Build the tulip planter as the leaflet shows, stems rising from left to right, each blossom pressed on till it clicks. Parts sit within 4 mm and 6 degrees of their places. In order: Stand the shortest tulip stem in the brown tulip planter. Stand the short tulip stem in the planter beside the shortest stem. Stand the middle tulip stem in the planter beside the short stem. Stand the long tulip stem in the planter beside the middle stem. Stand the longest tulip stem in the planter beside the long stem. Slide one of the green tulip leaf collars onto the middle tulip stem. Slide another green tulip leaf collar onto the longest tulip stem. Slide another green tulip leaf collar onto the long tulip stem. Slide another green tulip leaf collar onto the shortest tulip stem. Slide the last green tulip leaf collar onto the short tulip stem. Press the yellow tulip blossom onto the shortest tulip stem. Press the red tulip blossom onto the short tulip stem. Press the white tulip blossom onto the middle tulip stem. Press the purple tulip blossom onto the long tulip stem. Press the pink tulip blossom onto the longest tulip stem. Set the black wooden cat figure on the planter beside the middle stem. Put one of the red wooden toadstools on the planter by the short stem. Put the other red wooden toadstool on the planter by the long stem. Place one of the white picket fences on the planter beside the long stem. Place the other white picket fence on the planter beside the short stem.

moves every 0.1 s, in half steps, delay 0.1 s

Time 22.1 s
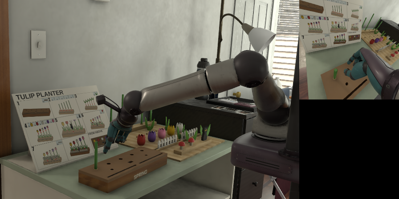C510 R468598548464593498489498599009t515530624i515564625m506544573r490541565l479539560e569517493

R533484641500502500500m500499501r500499501
R531486640
R529486641
R529486641
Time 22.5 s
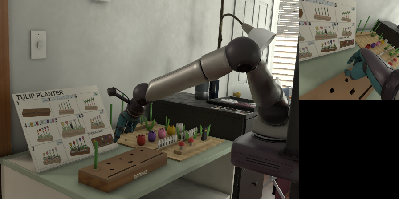C510 R474595574464593498490498599009t515530624i515564625m506543574r490540566l479539560e564509504

R529486641
R531486640500502500500
R531486640
R533486641
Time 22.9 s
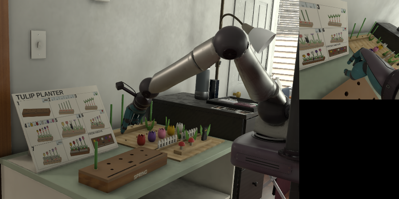C510 R478594595464593498491498600009t515530624i515564625m506543574r490540566l479539560e558501520

R535484642499502502500
R536482640
R538482638497502501500
R541482637498502499500
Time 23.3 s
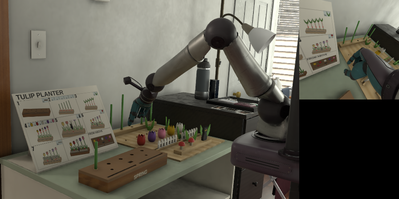C510 R483591619464593498491499600009t515530624i515564625m506543574r490540566l479539560e556495539

R543484638
R543488638500502500500
R545492639
R545498639
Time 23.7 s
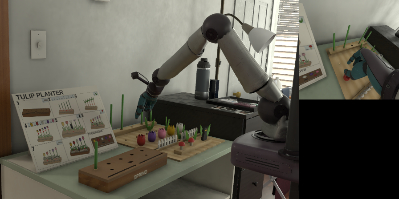C510 R490589642465593498492500600009t515530624i515564625m506543574r490540566l479539560e557492560

R545500639499502502500
R545506639
R545508637
R545512637
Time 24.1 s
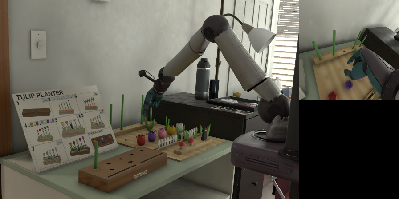C510 R498590669464593498493500600009t515530624i515564625m506543574r490540566l479539560e560494580

R545512637
R545514637
R545514637
R544516636
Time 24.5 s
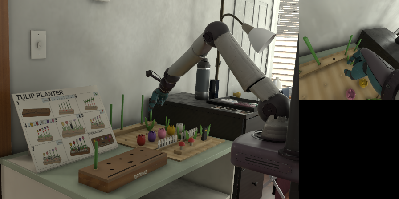C510 R504592689464593497493500600009t515530624i515564625m506543574r490540566l479539560e565500599

R542518635
R539520637
R535524635
R524526621
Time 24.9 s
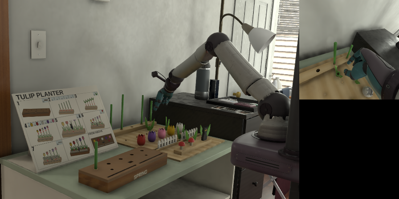C510 R511596712464593497493500600009t515530624i515564625m506543574r490540566l479539560e570513616

R509528596
R495526562
R486520529
R484512509
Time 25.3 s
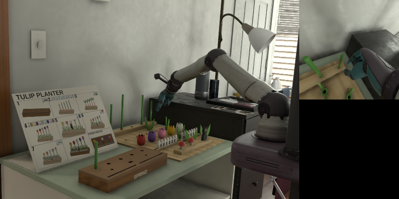C510 R512601728464593497493500600009t515530624i515564625m506543574r490540566l479539560e571527626

R487506500
R492502497
hold
hold
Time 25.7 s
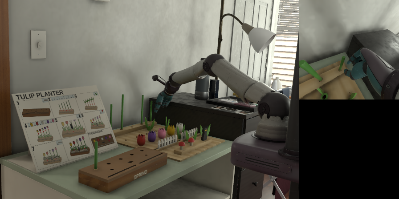C510 R510602729464593498493500600009t515530624i515564625m506543574r490540566l479539560e570529626

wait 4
R501498496
hold
hold
hold
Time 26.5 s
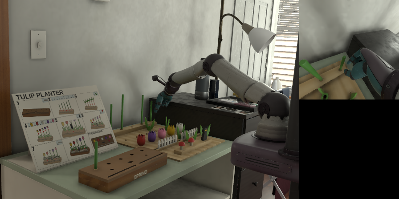C510 R510602728464593498493500600009t515530624i515564625m506543574r490540566l479539560e570529625

R491506497
R480514495
R472520495
R472520495
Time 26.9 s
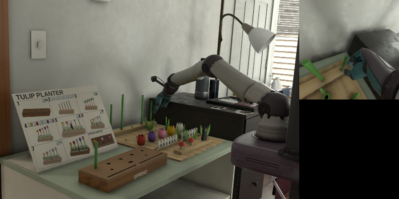C510 R506605728464593498493500600009t515530624i515564625m506543574r490540566l479539560e568531626

R480512497
hold
hold
hold
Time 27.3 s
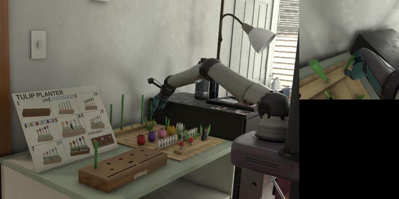C510 R504606728464593498493500600009t515530624i515564625m506543574r490540566l479539560e566534626

Rt500504500i501495500
hold
Ri500495500
Rt500503500i500495500
Rt500503500i500495500
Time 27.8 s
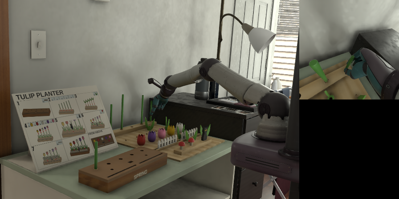C510 R504606728464593498493500600002t515534624i516558626m506543574r490540566l479539560e566534626

Rt500503500i501495500
Rt500502500i501497499
Rt500507498i501492497m500500498r500500498l500501498
Rt501513495i502487494m500500497r500500497l501500497
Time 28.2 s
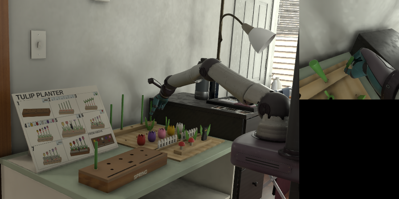C510 R504606728464593498493500600001t515534625i516556626m506543574r490540566l479539560e566534626

Rt501514495m500500497r500500497l501500497
R501496496t501515495i502486495m500500497r500500497l501500497
R503486499m500500497r500500497
R503474499t502514496m500500497r500500497l500500498
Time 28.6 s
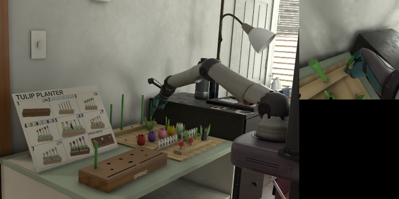C510 R504606728464593498493500600000t515536624i516555625m506543570r490540562l479539556e567533625

R503464499m500500497r500501497l500500498
R501462498
R501470498t502514495m500500497r500501498l500501498
hold
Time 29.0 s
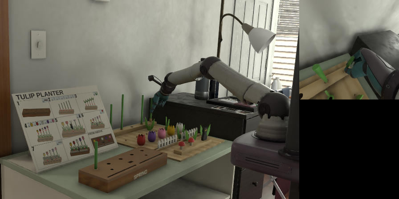C510 R504600728464593498493500600000t515536624i516555626m506544567r490541558l479540553e567531625

Rm500500497r500501498l500501498
hold
hold
R501480485m500501498r500501499l500501499
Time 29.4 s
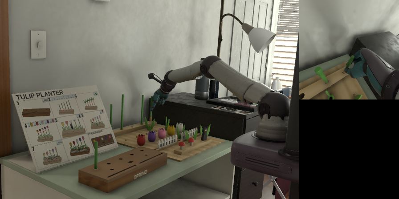C510 R504599728464593498493500600000t515536624i516555626m506544564r490542557l478541551e567531625

R500462468
R499444436
R500440404
R497442380
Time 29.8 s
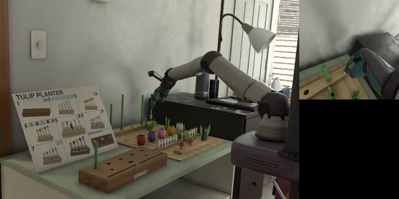C510 R504592720464593498493500600000t515536624i516555626m506545563r490542556l478542551e567518618

R497448370
R494456365
R491464363
R485470361
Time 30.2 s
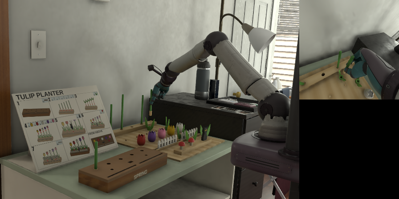C510 R503585700463593498494499600000t515536624i516555626m506545563r490542556l478542551e566500601

R481476362
R474482362
R470486362
R467492364
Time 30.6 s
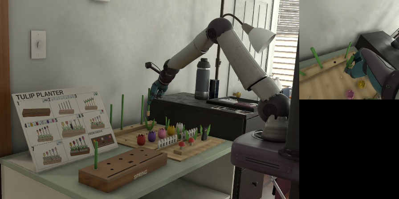C510 R499581674464593498494500600000t515536624i516555626m506545563r490542556l478542551e565491583

R465494365
R463500364500498500500
R460502365
R458504365
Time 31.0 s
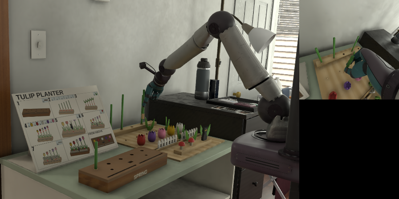C510 R493581654464593498493499600000t515536624i516555626m506545563r490542556l478542551e562489564

R458504367500498500500
R460506365
R464508367
R465510365
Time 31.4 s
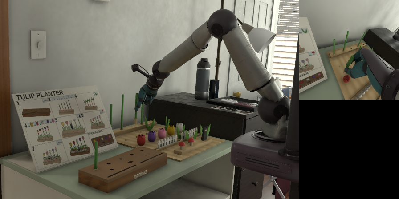C510 R485582628464593498492499600000t515536624i516555626m506545563r490542556l478542551e560490546

R467510365500498500500
R469510364
R471510365
R474510364
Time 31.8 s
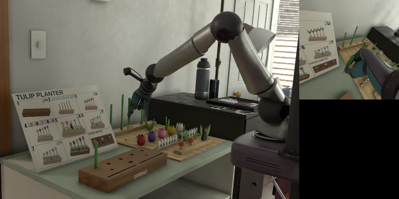C510 R480584608464593498491499600000t515536624i516555626m506545563r490542556l478542551e562494529

R474512362
R476512362500498500500
R478514363
R481514362
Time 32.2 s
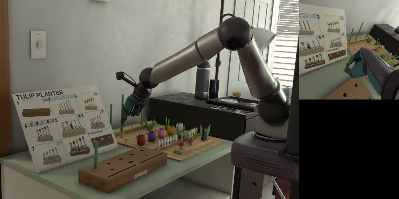C510 R475586582464593498491499600000t515536624i516555626m506545563r490542556l478542551e565499513

R482514362
R482516362500498500500
R483518367
R484520382
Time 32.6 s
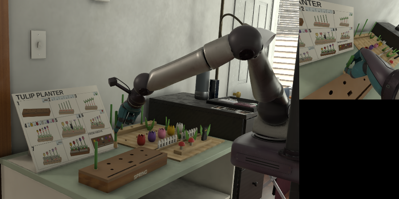C510 R472589561464593498490499600000t515536624i516555626m506545563r490542556l478542551e570506501

R488520402
R492522438
R498522470
R501518492
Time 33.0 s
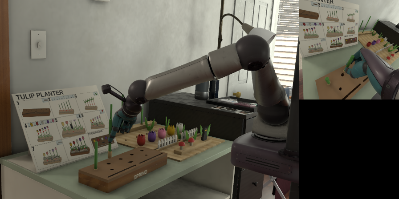C510 R470593546464593498490498599000t515536624i516555626m506545563r490542556l478542551e572511496

R502512501
hold
R502502501
hold
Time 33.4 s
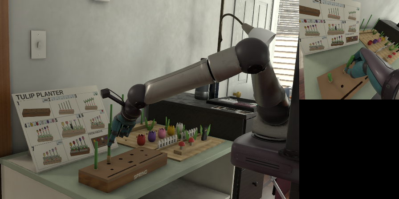C510 R470595546464593497490499599000t515536624i516555626m506545563r490542556l478542551e571512495

hold
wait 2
Rt503514495r499501500
R503498503
hold
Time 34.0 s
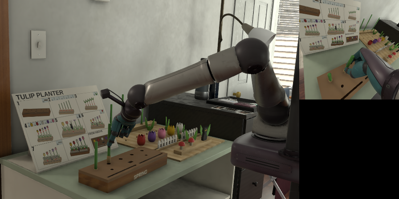C510 R470595545464593497490499599000t516536624i516555626m506545563r490543556l478542551e571512495

hold
R501498503
hold
hold
hold
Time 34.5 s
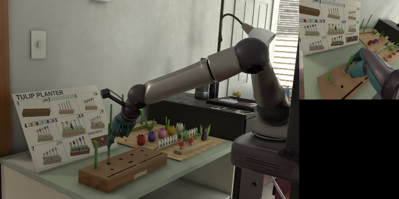C510 R469595546464593497490499599000t516536624i516555626m506545563r490543556l478542551e571512496

R504500501502500501500
R504500499504500501500
R504500499508500503500
R505502498508500501500
R504502499508500501500
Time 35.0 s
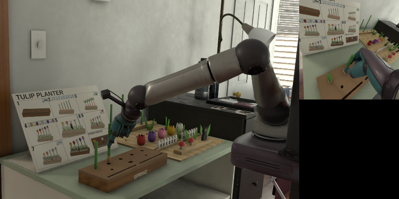C510 R470595546463593500490495599000t516536624i516555626m506545563r490543556l478542551e572514494

R503502499
R502502501
R502506501
R502510501
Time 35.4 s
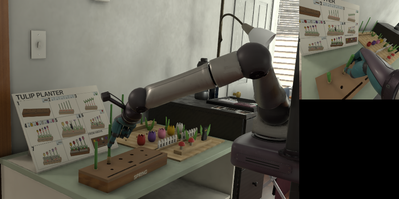C510 R470596546463593503490493599000t516536624i516555626m506545563r490543556l478542551e572515492

R502514501t501513495
R502514501
R504514501
R504514501
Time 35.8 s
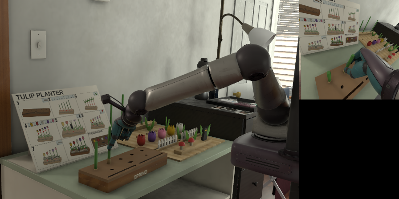C510 R470599546463593503490493599000t516536624i516555626m506545563r490543556l478542551e571517492

R502514501
R502512501
R502512501
R502512501
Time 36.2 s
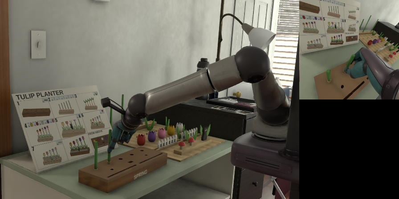C510 R470601546463593503490493599000t516536624i516555626m506545562r490543556l478542551e570518491

R502512501
R502508501
hold
hold
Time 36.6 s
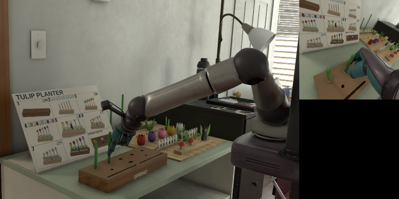C510 R470603546463593503490493599000t516536624i516555626m506545562r490543556l478542551e570519491

Rt500512496i502487495
Rt500505499i501494498
Rt500499500i500501500
Rt500498500i500503500
Rt500496500i499504500
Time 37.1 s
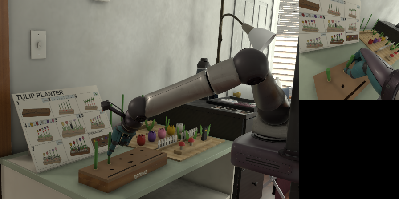C510 R470603546463593503490493599002t516534624i516557626m506545562r490543556l478542551e570519491

Rt500493500i499508500m500500502r500499502l500499501
Rt499495500m500499507r500500504l501498505
Rt499499500m500500506r500499504l501499504
Ri500501499m500498505r500498506l500500504
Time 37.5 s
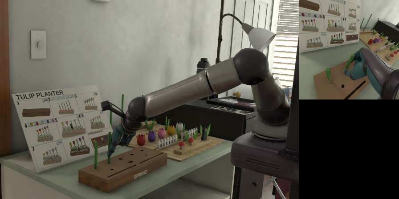C510 R470603546463593503490493599011t515529624i515565626m507544568r490542560l478540554e570519491

R511492512t500501500m500498504l500499504
R522482527i500499500m500499504r500500503l501499504
R526476560499500502500r500500502
R522478595497500503500r500500502l501500502
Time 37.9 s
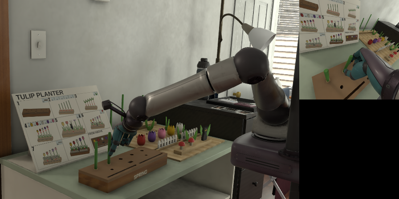C510 R472601549463593502490493599009t515530624i515565625m507542572r490541564l479539559e571516492

R509484626m500501502
R500488640497502503500
R494490644
R492488643499502504500
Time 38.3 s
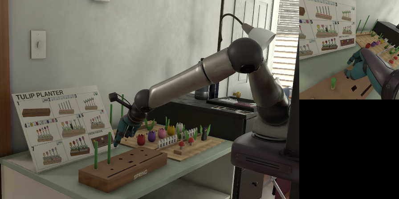C510 R473599571462592501491495599009t515530624i515564626m507543574r490541566l479539560e563510503

R492484645499502504500
R490484643497502503500
R490482645496502505500
R492482643
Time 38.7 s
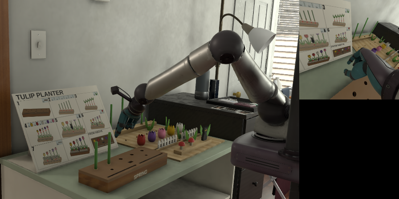C510 R471597592460592500492496600009t515530624i515564626m507543574r490541566l479539560e554505520

R492482643498500506500
R494486644499500504500
R494490644499502504500
R496496645499502504500
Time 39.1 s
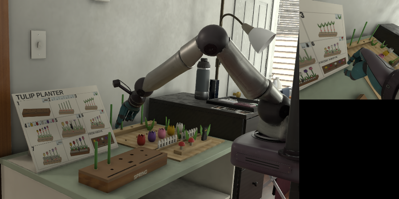C510 R469594620458591499492498600009t515530624i515564626m507543574r490541566l479539560e548502540

R497502643496502505500
R498508644
R498514644498502506500
R499520642499502504500
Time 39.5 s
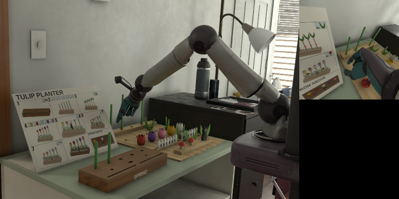C510 R468595641457590498493499600009t515530624i515564626m507543574r490541566l479539560e545504562

R494524625499502504500
R487526604
R481524566499500504500
R480518533
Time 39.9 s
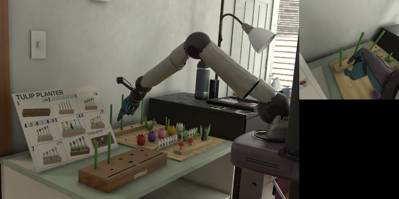C510 R466600662455589497494500600009t515530624i515564626m507543574r490541566l479539560e544511579

R486512510
R489506500
hold
R498500499
